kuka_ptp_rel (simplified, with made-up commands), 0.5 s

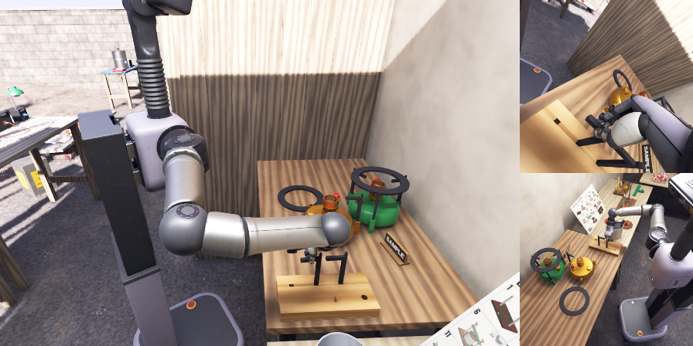R joints 94 116 75 102 123 72 97, 281 -427 139, -1 0 -100, 49 87 0, 1, tips 12 31 104, 20 44 106, 5 45 105, -8 34 49. Torso joints 814. Base. Camera -122 -831 697, 46 75 -48, 85 -53 -1

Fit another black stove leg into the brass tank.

PTP_REL {A1 -1.63, A2 0.75, A3 17.71, A4 1.53, A5 2.40, A6 12.62, A7 9.57}
GRIP(0.0)
SET_thumb({thumb_x 1.1, thumb_y 0.6, thumb_z 0.3})
SET_ring({ring_x 0.0, ring_y 1.0, ring_z -1.5})
SET_torso({t1 -5.3})
